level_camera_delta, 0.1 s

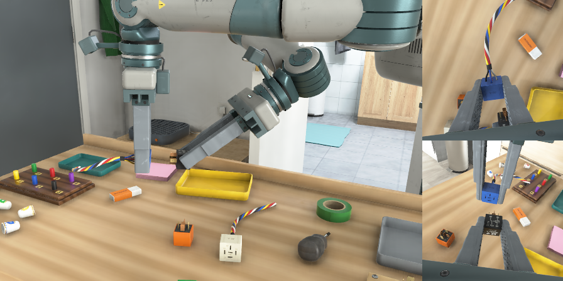R -40 248 667, -81 57 -14, -16 0 99, 27. L -116 249 645, -3 100 0, -9 0 100, 31. Camera 360, 0 31 95, 100 -1 0

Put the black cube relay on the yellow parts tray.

R532514548501496499490 L493503477499533500469
